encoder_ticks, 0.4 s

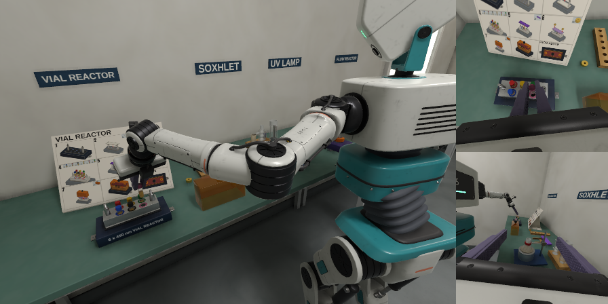R joints 34 38 -16 95 127 -80 117, 449 -102 1085, -8 99 -7, 100 8 2, 128. L joints 98 132 -90 84 -83 60 -21, 182 798 972, 53 30 -79, 50 -87 0, 16. Torso joints 351. Base. Camera -448 614 1331, 90 -17 -41, -20 -98 -5
2433,2482,1865,3131,3490,1137,3376,128,3161,3551,1029,3008,1105,2730,1811,16,351,0,0,2048

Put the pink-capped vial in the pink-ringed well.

2433,2482,1865,3131,3490,1137,3375,128,3177,3556,980,3002,1105,2693,1793,11,351,0,0,2048
